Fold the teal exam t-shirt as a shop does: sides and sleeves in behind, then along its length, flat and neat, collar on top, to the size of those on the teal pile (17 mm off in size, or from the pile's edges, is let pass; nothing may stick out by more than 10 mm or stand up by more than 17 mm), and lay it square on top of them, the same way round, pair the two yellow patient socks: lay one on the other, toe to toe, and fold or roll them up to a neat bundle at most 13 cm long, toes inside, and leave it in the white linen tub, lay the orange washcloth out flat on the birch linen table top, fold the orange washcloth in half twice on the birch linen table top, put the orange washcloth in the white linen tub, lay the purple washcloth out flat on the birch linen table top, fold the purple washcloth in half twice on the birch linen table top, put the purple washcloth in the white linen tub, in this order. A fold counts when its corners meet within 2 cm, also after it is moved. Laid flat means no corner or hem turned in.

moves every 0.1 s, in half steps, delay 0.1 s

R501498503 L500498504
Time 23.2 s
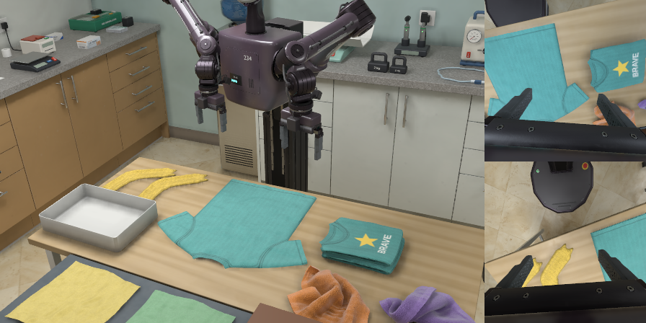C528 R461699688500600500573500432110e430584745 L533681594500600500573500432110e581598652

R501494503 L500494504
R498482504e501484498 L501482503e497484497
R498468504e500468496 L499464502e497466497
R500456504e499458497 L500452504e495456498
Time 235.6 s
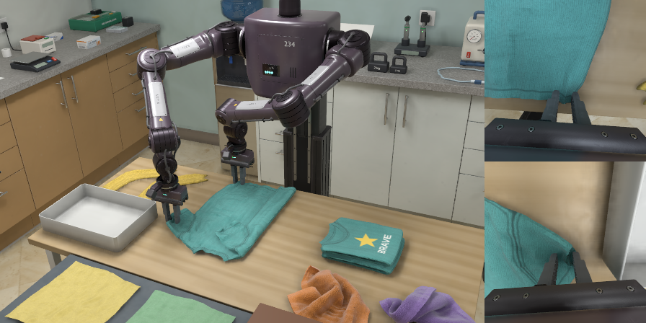C528 R430745607500600500407500538020e419631666 L484745664500600500411500546020e528652612

R509506500500500500495 L509504495
R509506500 L508504497500500500495
R509504500500500500495 L508504497
L505504498500500500497
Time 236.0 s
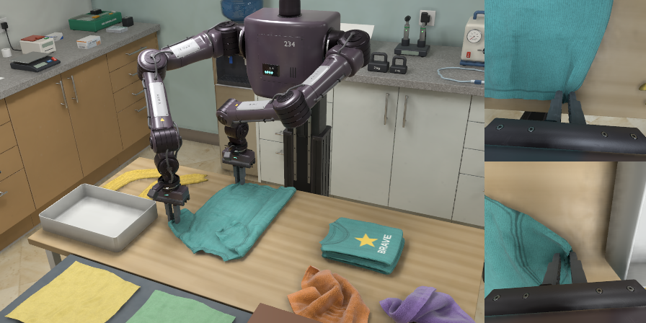C528 R431745607500600500407500538010e419631666 L485745664500600500411500546010e529652611

R504506502500500500497
L503502499500498500497
R503506503500500500497
L503504499
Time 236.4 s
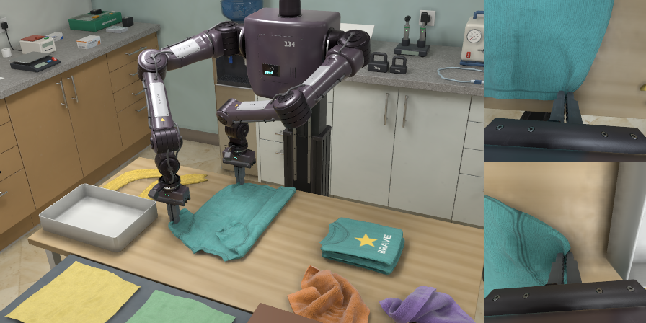C528 R431745607500600500407500538002e419632666 L485745664500600500411501546003e529652611

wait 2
R504498502 L503502499501500503504
R504488502499500502504 L503498499
R504482500499502502500 L504496500500500504500
R506476501499502502500 L504494502502500505500
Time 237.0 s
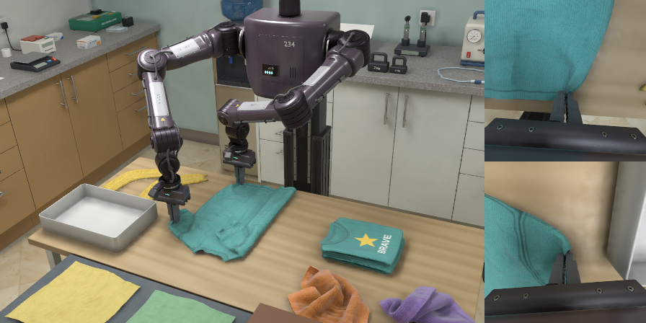C528 R431745607500600500407500538002e419631666 L485745663500600500411499546004e530652610

R506472501498502504500 L504492500502500505500
R509472500 L504492500502502505500
R512472497498502504500 L504492500504502506500
R513472495 L504490500504500506500
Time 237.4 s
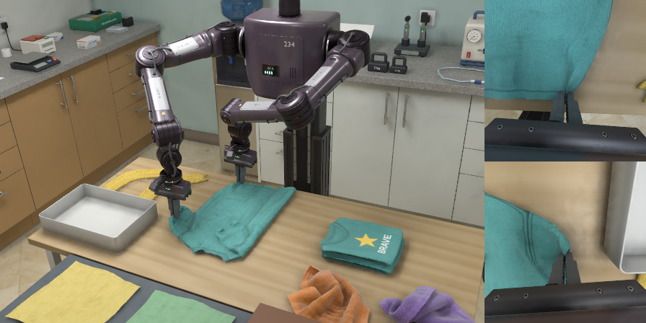C528 R432739606498600499408499539003e418628667 L485744663496600502412496546004e532652608

R517472492498502504500 L507490499502500505500
R521470492498502504500 L509490500502500505500
R524470491498502504500 L510490498504500506500
R526470490497502503500 L508490497503500508500
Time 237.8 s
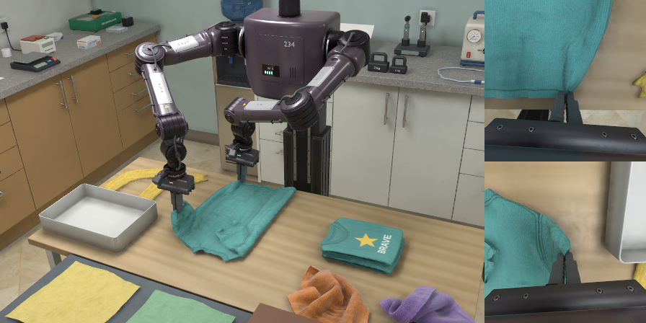C528 R435733605495600497409497541003e418625667 L486742663492600504412491546004e535651605

R530472487498502504500 L510490498503500508500
R532472486498502504500 L510490498504500506500
R535474485498502505500 L511490496504500506500
R538478484498502505500 L511492496503500508500
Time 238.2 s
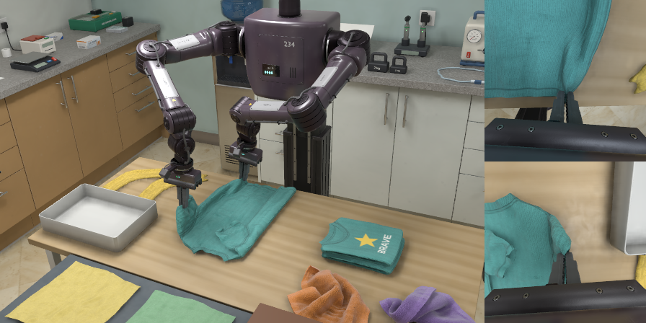C528 R441727602493600496409495542003e420623664 L488740662487599507412485546004e539650601

R540482483498502504500 L512492497503500508500
R541482481497504503500 L515494496504500506500
R542486479496504505500 L513494495504500506500
R544492480498502505500e533496464 L513496495503500508500
